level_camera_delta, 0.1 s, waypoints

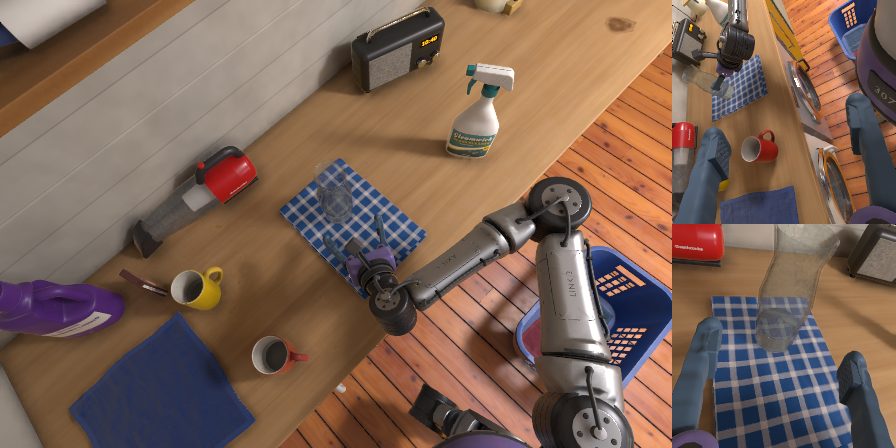R -36 739 268, -33 44 83, 93 0 37, 100. L -106 519 -218, 47 60 64, 61 31 -73, 100. Camera 897, -9 93 36, 100 10 0

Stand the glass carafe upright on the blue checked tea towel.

done
